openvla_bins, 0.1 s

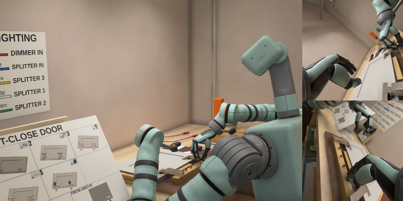R 189 221 1381, -5 99 14, -100 -5 -5, 1, tips 13 32 104, 17 44 105, 3 47 106. L 11 168 1288, 2 69 72, 0 72 -69, 22, tips 13 -22 104, 18 -56 105, 4 -57 106. Base. Camera 490, -2 -99 -15

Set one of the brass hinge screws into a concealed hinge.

126 121 136 129 126 127 1 128 128 128 128 128 128 128 128 128 128 128 128 128 128 128 68 128 128 128 128 128 128 128 128 128 128 128 128
